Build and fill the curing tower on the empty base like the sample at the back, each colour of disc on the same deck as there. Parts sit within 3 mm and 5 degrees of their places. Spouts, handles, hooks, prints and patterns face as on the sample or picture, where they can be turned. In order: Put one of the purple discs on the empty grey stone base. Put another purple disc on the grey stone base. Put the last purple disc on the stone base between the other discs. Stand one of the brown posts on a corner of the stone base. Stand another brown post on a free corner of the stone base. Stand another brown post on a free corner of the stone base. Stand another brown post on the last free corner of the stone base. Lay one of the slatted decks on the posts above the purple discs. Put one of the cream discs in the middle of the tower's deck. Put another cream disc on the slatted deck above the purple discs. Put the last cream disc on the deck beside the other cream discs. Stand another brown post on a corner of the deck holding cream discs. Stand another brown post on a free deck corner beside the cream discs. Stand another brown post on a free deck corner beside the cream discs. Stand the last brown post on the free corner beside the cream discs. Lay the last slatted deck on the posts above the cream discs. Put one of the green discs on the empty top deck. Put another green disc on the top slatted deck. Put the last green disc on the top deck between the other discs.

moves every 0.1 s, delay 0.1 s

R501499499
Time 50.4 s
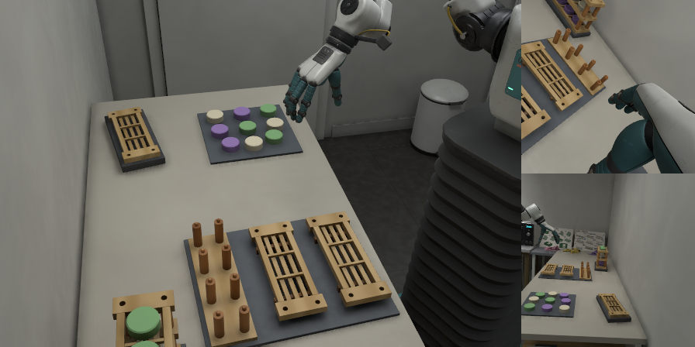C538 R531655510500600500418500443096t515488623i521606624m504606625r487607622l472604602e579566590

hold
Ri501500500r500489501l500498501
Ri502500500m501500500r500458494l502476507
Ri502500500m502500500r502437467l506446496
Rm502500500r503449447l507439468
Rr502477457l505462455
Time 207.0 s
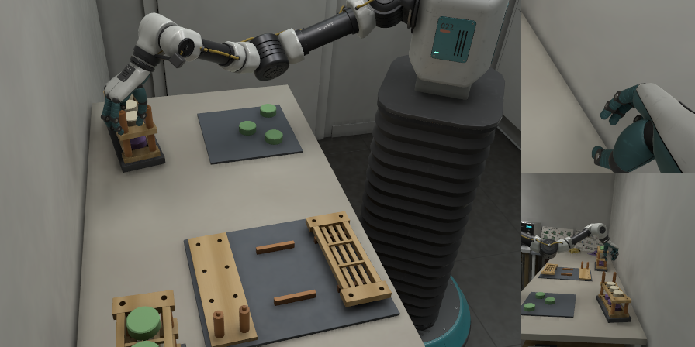C538 R427669501496600496428494431038t515521624i524573625m506574626r490541566l479539559e506653563

B531529575
B531529575
B531528573
B528526567
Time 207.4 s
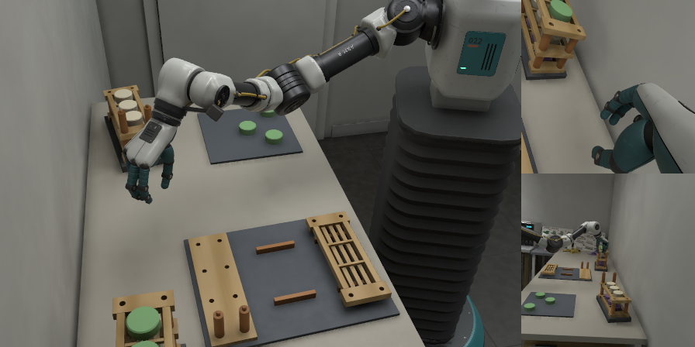C538 R454669443497600495445495417038t515521624i524573625m506574626r490541566l479539559e518653521

B524522556
B519517545
B514511532
B507506517
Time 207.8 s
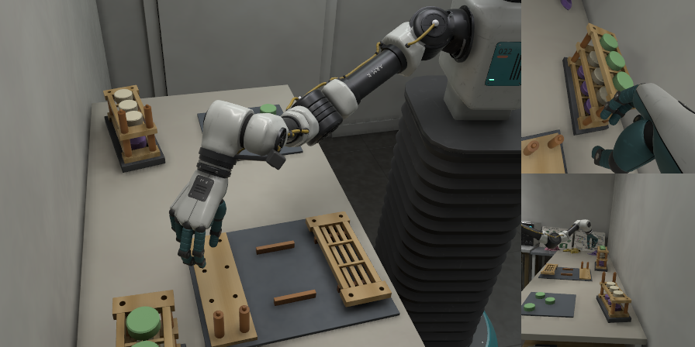C538 R478669410497600495457495410038t515521624i524573625m506574626r490541566l479539559e530653497

hold
hold
hold
hold
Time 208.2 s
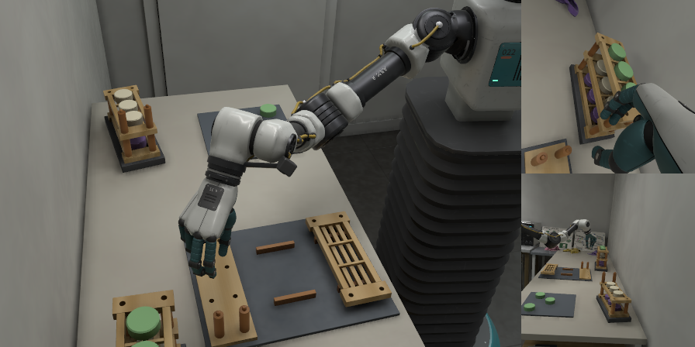C538 R479669410498600495457494410038t515521624i524573625m506574626r490541566l479539559e531653496

hold
R503506500
R501516502
R500530503
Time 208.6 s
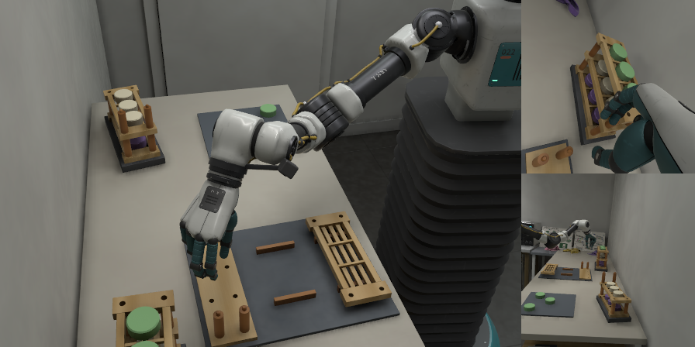C538 R480672409498600495457495410038t515521624i524573625m506574626r490541566l479539559e531654497

R500539503
R501546503
R501546502
R501536502
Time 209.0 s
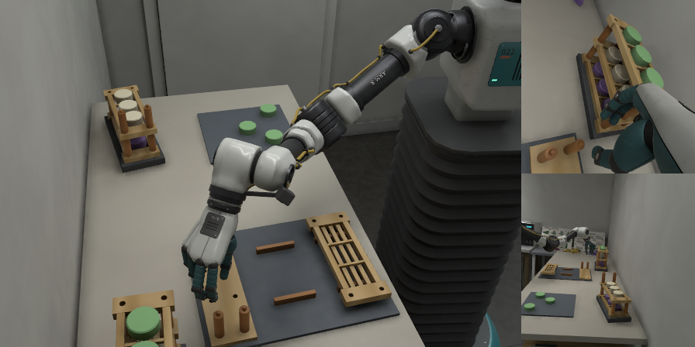C538 R479689410498600495457495410038t515521624i524573625m506574626r490541566l479539559e532660501

R501524502
R502512502
R502503501
hold
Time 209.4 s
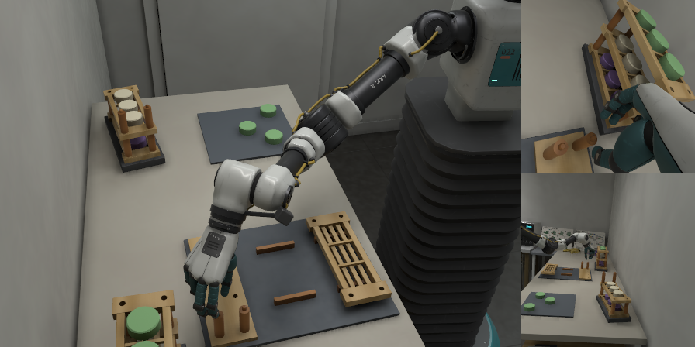C538 R479696410498600495457494410038t515521624i524573625m506574626r490541566l479539559e533663501

hold
R501506501t500504500i500495500m500494500
R501515501
R501521502t500504500i500495500m500494500
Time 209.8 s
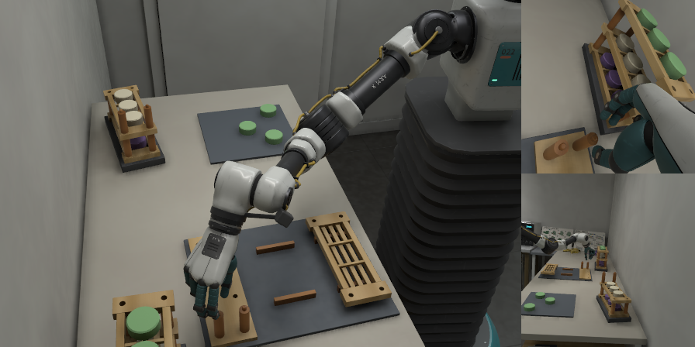C538 R479699410498600495457495410031t515523624i524570625m506569626r490541566l479539559e534664501

R501520502t500503500i500495500m500494500
R501519502t500503500i500495500m500494500
R502516501t500503500i500495500m500494500
R502510501t500504500i499495500m500494500
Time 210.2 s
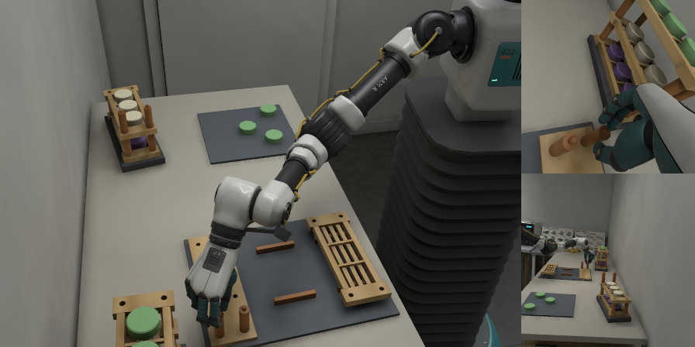C538 R479708410498600495457495410022t515527624i524564625m506562626r490541566l479539559e535666501

Rt500504500i499495500m500494500
Rt500504500i500494500m500494500
Rt500499500i500494500m500496499
Rt500503499i500498499
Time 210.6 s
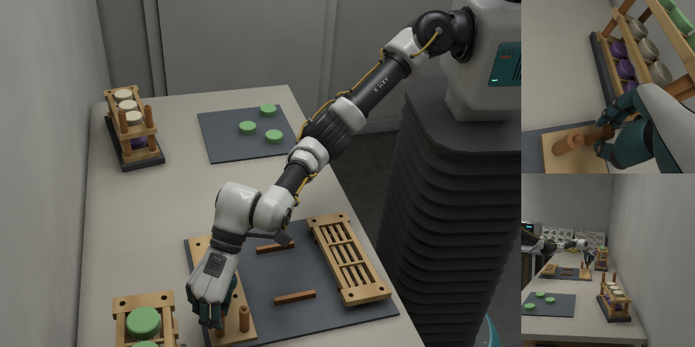C538 R479709410498600495457494410015t515528625i524558626m506557626r490541566l479539559e536666501

Rt501511497i499497498m500496497r500500498l500500499
Rt502519495i499496498m500494497r500500497l501500497
Rt502519495i499493498m499493497
Rt501517495i498492497m499492496r500500497l501501497
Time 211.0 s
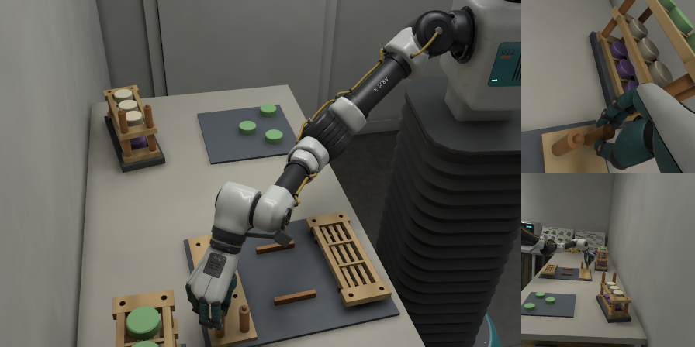C538 R479709410498600495457495410012t516531624i524559626m507557626r490540564l479539557e536666501

R501494501i498491497m499491496r500500497
R501489501i498490496l500500498
R501478501r500500497l500500498
R501466502
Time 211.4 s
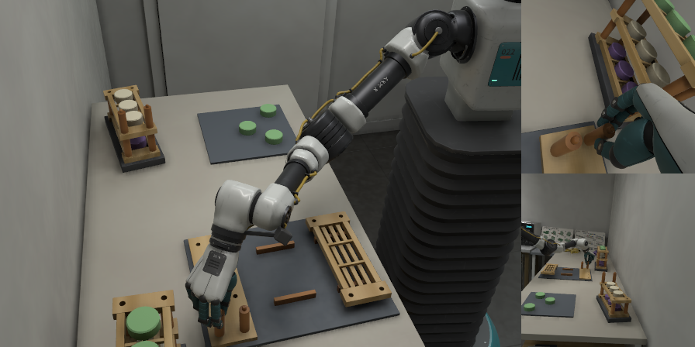C538 R479706410498600495457495410011t516531624i524559625m506556625r490540561l479540555e535665501

R500454502i498491497r500501497l500501498
R499446502
R497442502501500500500t500513496i498492498m500493497r500501498l500501498
R495440503i498492497r500501498
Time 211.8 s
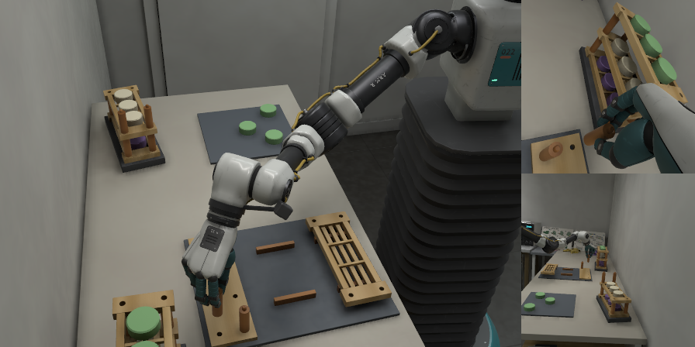C538 R478687410498600495457495410012t516531624i524559626m506556625r490541558l478541552e532659500

R490441504501501499500
R484445505502502498500r500501499l500501499
R482453504502503498500
R485464504502502498500
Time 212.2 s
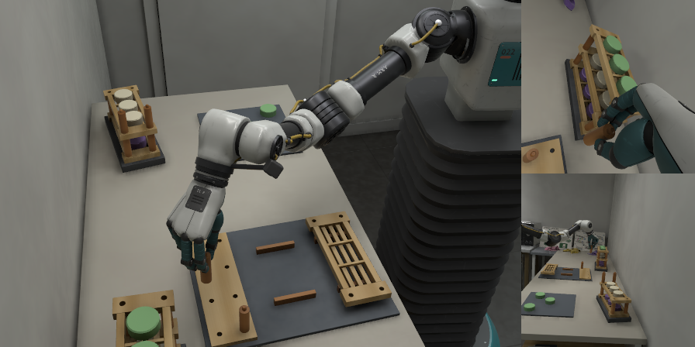C538 R472666411500600497455497411012t515531624i523559625m506556625r490542556l478542551e532646491

R491478503t501515496r500501499
R496489503501501500500
hold
hold
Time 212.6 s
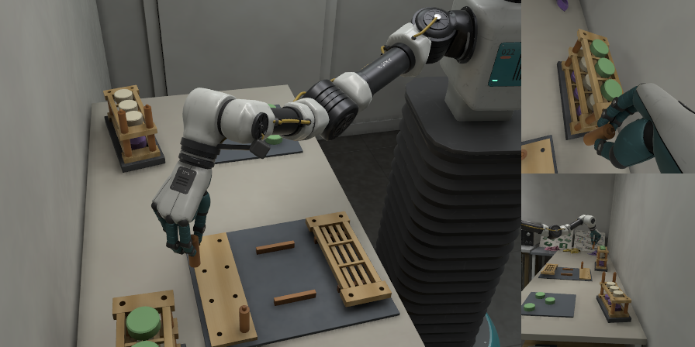C538 R469661411501600499454499411012t515531624i523559625m506556625r490543556l478542551e534639486

hold
B499499498
B495496491
B490492481
R500497505 B485489470
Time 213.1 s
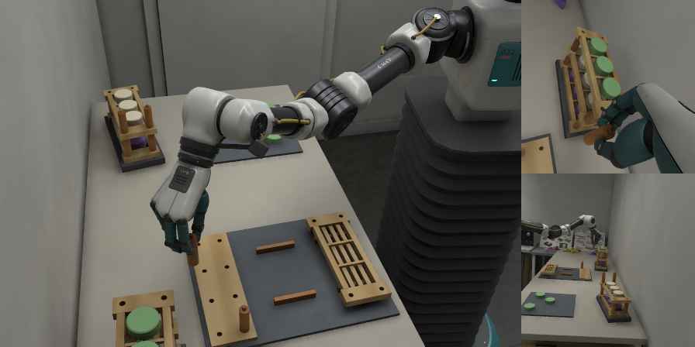C538 R467661414500600499452499412012t515531624i523559625m506556625r490543556l478542551e531640491

B480485460
B475482451
B471479444
B468477438
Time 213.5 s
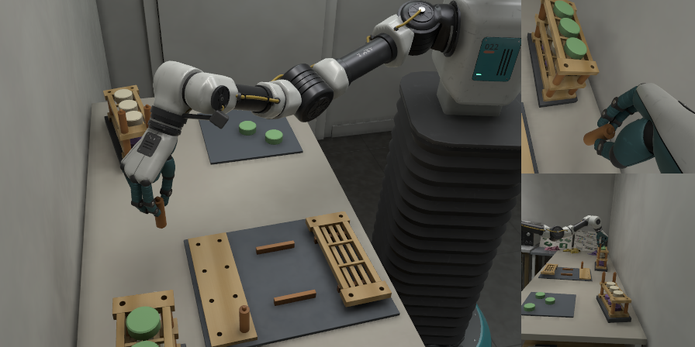C538 R445661446500600499442499419012t515531624i523559625m506556625r490543556l478542551e517640516

B466475433
B464474429
B463474427
B462474427
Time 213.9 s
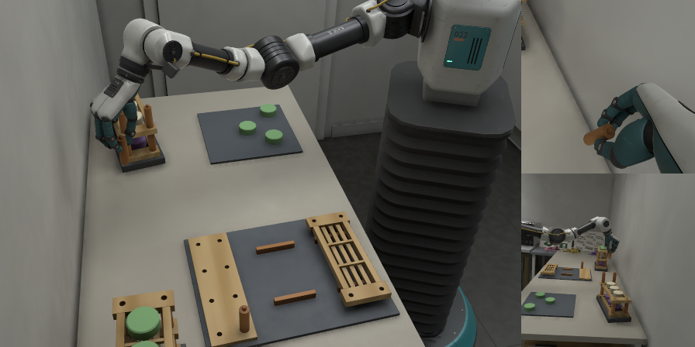C538 R419661500500600499427499431012t515531624i523559625m506556625r490543556l478542551e503640555

B463474428
B466476433
B468477437
B471479443
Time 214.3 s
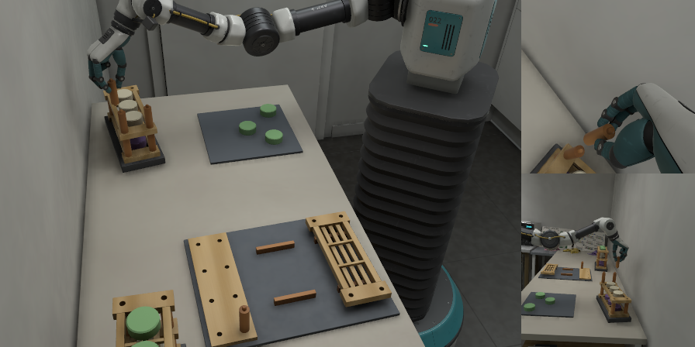C538 R404661562500600498415499448012t515531624i523559625m506556625r490543556l478542551e498640597

B474481450
B479484458
B484488468
B489492478
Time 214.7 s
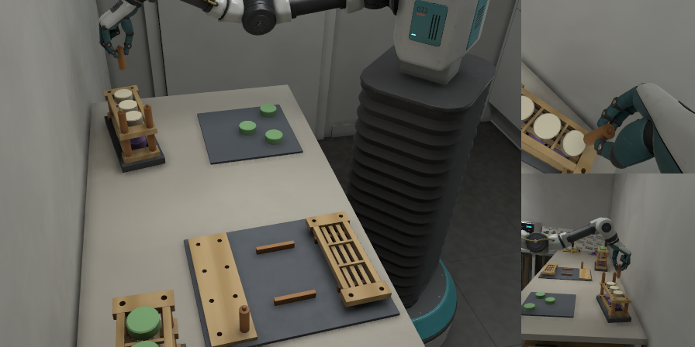C538 R401661604500600498408499460012t515531624i523559625m506556625r490543556l478542551e498640624

B494496489
hold
hold
hold
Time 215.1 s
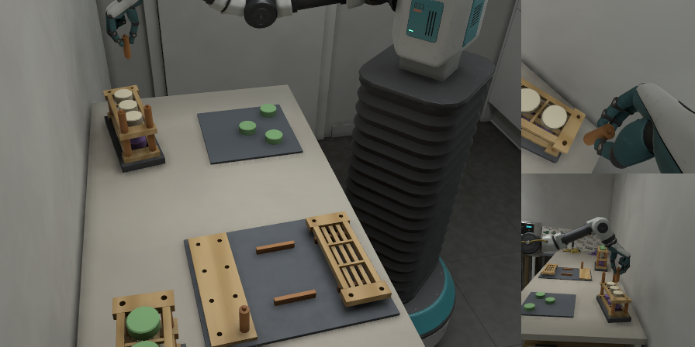C538 R402661613500600499407499463012t515531624i523559625m506556625r490543556l478542551e499640628

hold
hold
hold
hold
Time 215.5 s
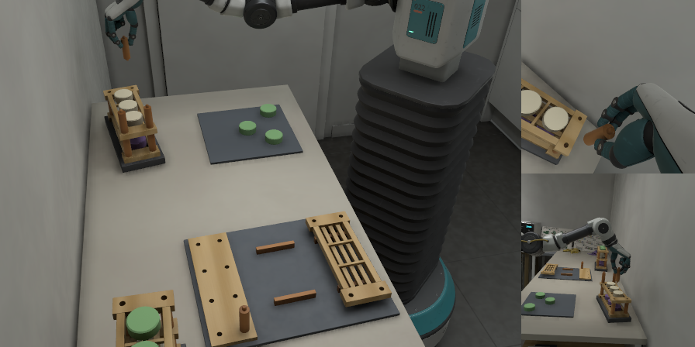C538 R401661613500600499407499463012t515531624i523559625m506556625r490543556l478542551e499640628

hold
hold
Rt500515495m500494497
hold
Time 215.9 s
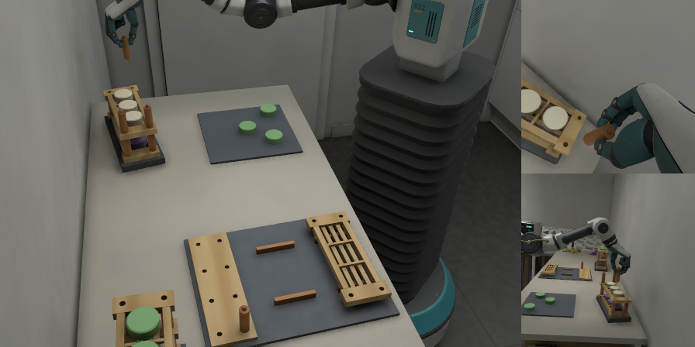C538 R401661612500600499407499463012t515531624i523559625m506556625r490543556l478542551e499640627

R503503500
R504512498
R505525496500499501500
R505536495
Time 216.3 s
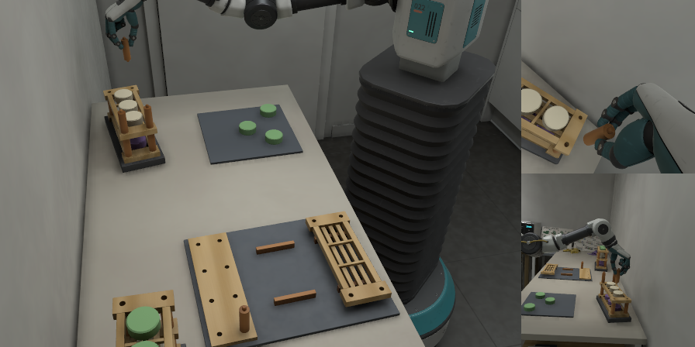C538 R402664612500600499407499462012t515531624i523559625m507557626r490543556l478542551e500643629

R505537495
R504531496
R503518498
R503507500
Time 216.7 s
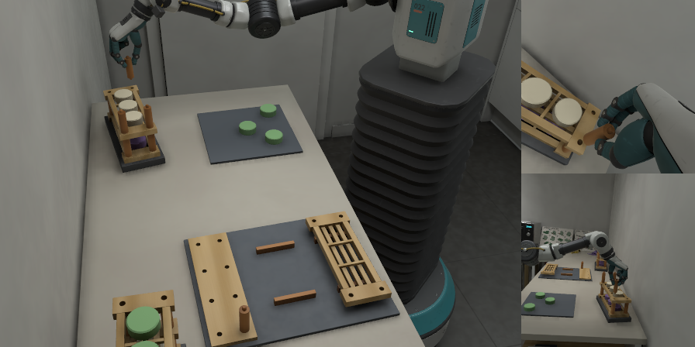C538 R402678610499600499408499462012t515531624i523559625m507557626r490543556l478542551e502651632

hold
hold
hold
R503503500500500501500
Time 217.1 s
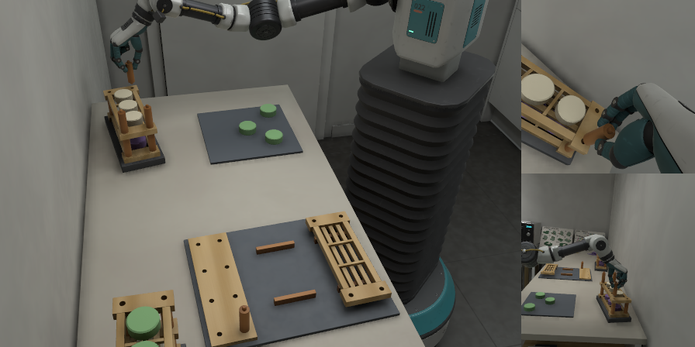C538 R403679610499600499408499462012t515531624i523559625m507557626r490543556l478542551e502651632

R503508500500500502500
R503510500500500502500
R502507501
R502505500
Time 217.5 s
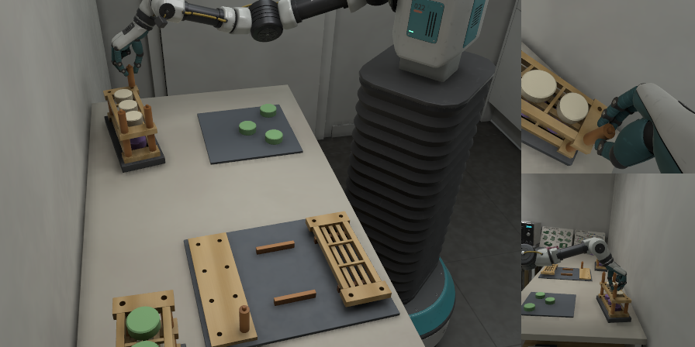C538 R403683610497600499408497462012t515531624i523559625m507557626r490543556l478542551e503654634

R502505500
R503503500
hold
Rt501516495m499493497
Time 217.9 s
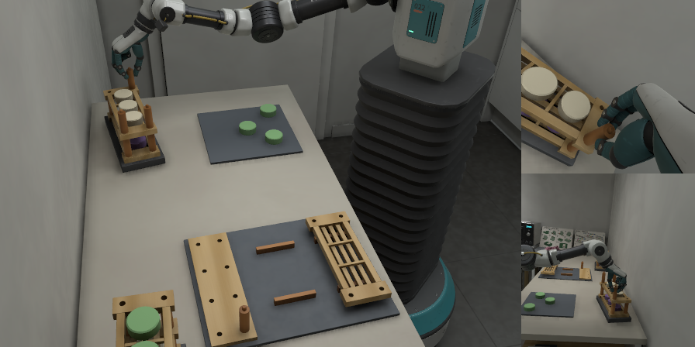C538 R403685610497600499408497462012t515531624i524559625m507557625r490543556l478542551e504654635

Ri499491497m499492497
hold
Rt501508498i499496499m500496499
R502498500t500499500i499500500m501500500
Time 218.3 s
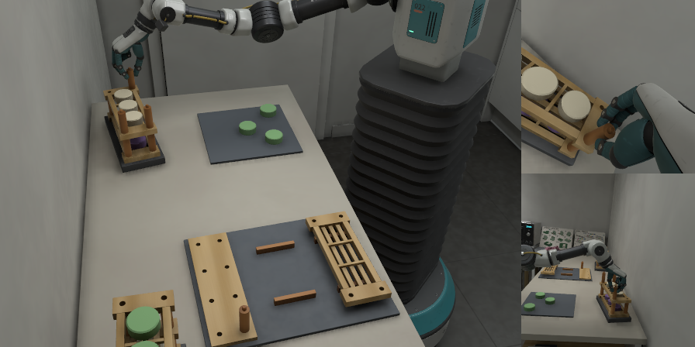C538 R403685610497600499408497462012t515531624i524559625m506557626r490543556l478542551e504654634

Rt500498500i499502500m500502500
Rt500496500i500504500m500504500
R503495500t500490500i500511500m500515500r500499502l500499501
R503489500t500479500i500522500m500526499r500496503l501497503
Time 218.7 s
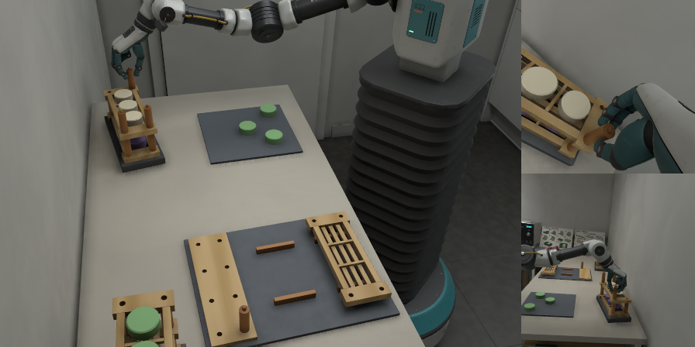C538 R403685610497600499408497462023t515526624i524564626m506563626r490543556l478542551e504654634

R502480500t500485500i500518500m500520499r500498506l501498506
R502473500r500499504l501498505
R503475499500499501500m500502500r500500503l500500502
R504483497499497502500r500500502l500500502
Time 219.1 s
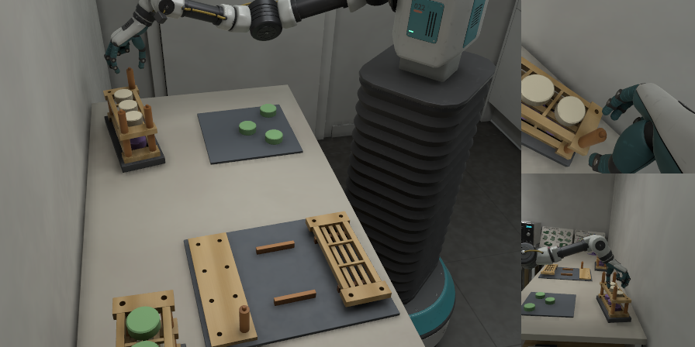C538 R403677610497600499408496461056t515511624i524582626m506583625r490540562l479539556e502651634

R504492497499497502500r500500502
Rr500500502
Rr500500502l500500502
Rr500500502
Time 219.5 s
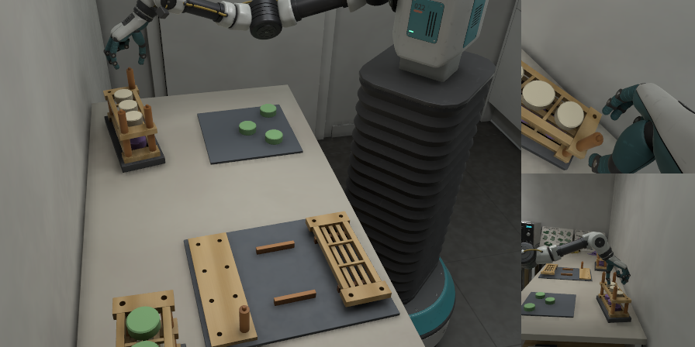C538 R403675609495600498409495459057t515511624i524582626m506583625r490540565l478539559e503652635

Rr500500502
Rl501500501
B501501505
B503503515
B505505527
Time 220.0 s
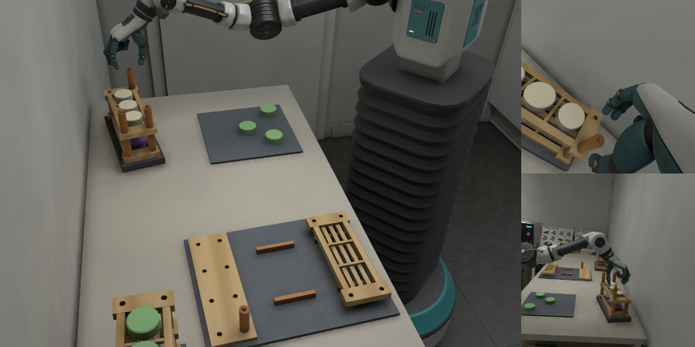C538 R403675605495600497410494458057t515511624i524582626m506583625r490540566l479539560e502652632

B507507537
B509508547
B510510556
B512512564
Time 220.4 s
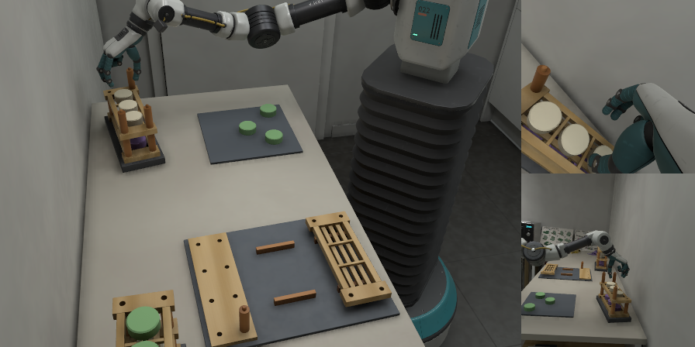C538 R405675572495600497416494446057t515511624i524582626m506583625r490540566l479539560e500652612

B513513570
B514514576
B514515580
B514516581
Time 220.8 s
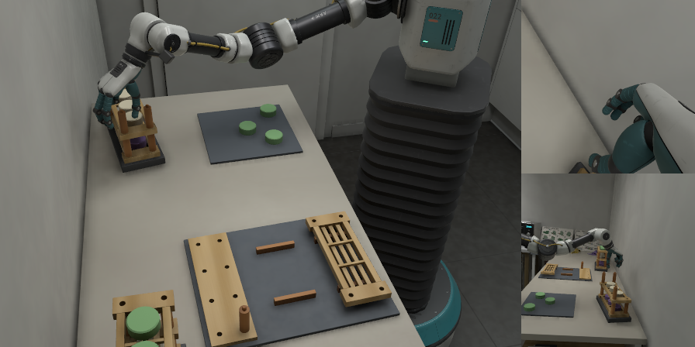C538 R418676519496600496429495429057t515511624i524582626m506583625r490540566l479539560e502652579

B515516583
B515516583
B514515580
B513514576
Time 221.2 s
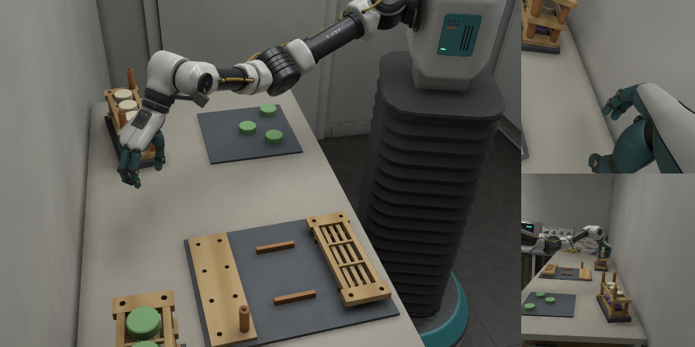C538 R446676465497600496448495415057t515511624i524582626m506583625r490540566l479539560e513652544

B513513571
B512512565
B511511557
B509509548
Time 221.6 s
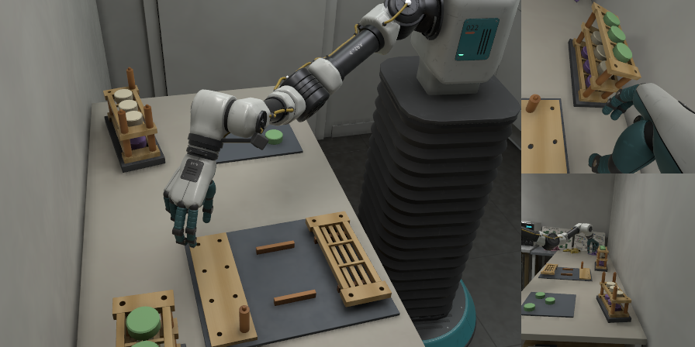C538 R476675428498600495466495406057t515511624i524582626m506583625r490540566l479539560e527652517

B507507538
B505505527
B503503516
hold
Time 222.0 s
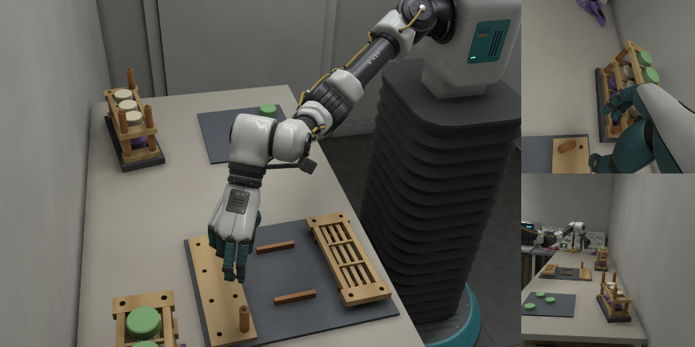C538 R492675413498600495474495404057t515511624i524582626m506583625r490540566l479539560e535652507

hold
hold
hold
hold
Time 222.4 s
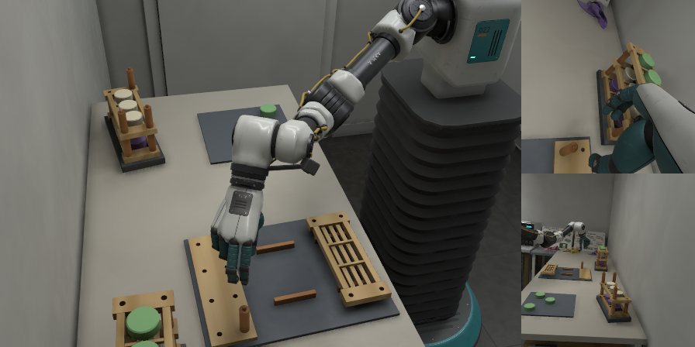C538 R492675413499600495474494404057t515511624i524582626m506583625r490540566l479539560e536652507

R501506502t500505500i500495500m500495500
R499516502
R498528502t500505500i500495500m500495500
R498536501t500504500i500494500m500495500
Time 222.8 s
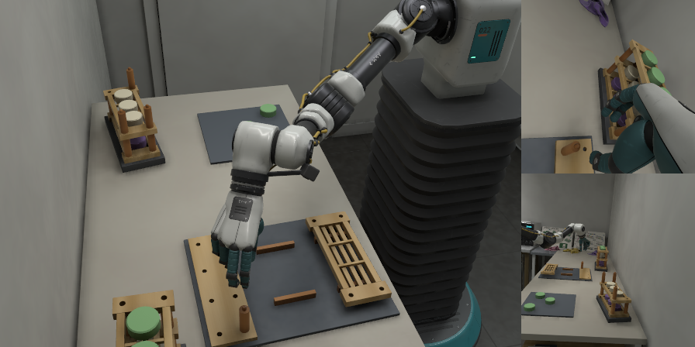C538 R492681413499600495474495404048t515515624i524578626m506578625r490540566l479539560e536653507

R500541501t500504500m500495500
R501541501t500504500i500494500m500495500
R502536502t500504500i500494500m500495500
R501529502t500504500i500494500m500495500
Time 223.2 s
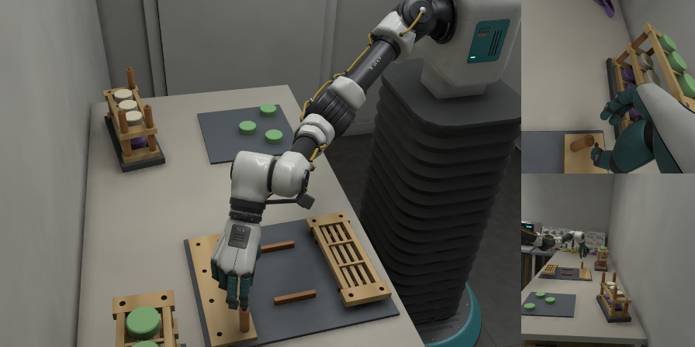C538 R491698413499600495474495404036t515520624i524570626m506572625r490540566l479539560e538658508

R501522502t500504500i500494500m500495500
R502519502t500504500i500494500m500495500
R502516502t500504500i500494500m500495500
R501514502t500504500i500494500m500495500
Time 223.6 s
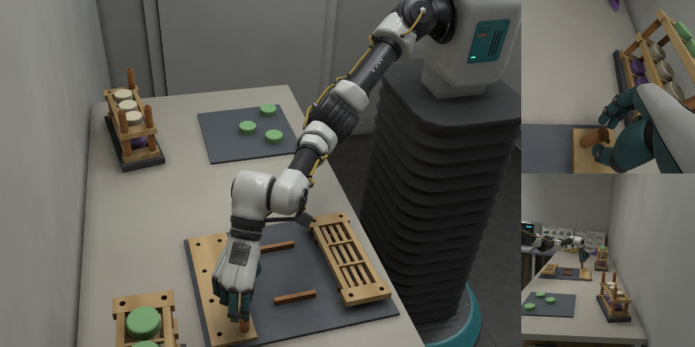C538 R491707413499600495474495404025t515525624i524563626m506565625r490540566l479539560e540660507

R501507502t500504500i500494500m500495500
Rt500505500i500494500m500495500
Rt500505500i500493500m500495500
Rt500505500i500493499m500495500
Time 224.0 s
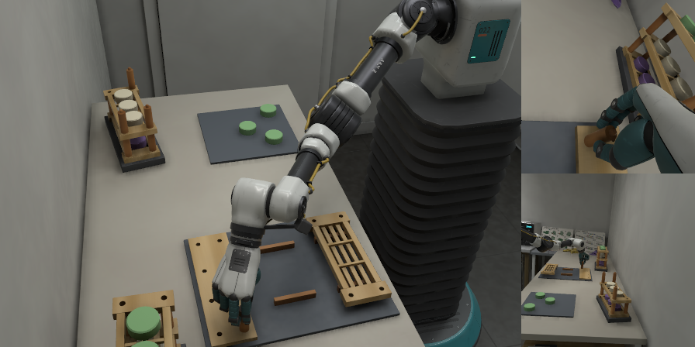C538 R491709413499600495474495404015t515529625i524556626m506560626r490540566l479539560e540660507

Rt500503499i499497499m500498499
Rt501511497i498495498m500496498r500500498l500500498
Rt501518495i498493497m499494497r500500497
R502498502t502519494i498491496m499493496l501500497
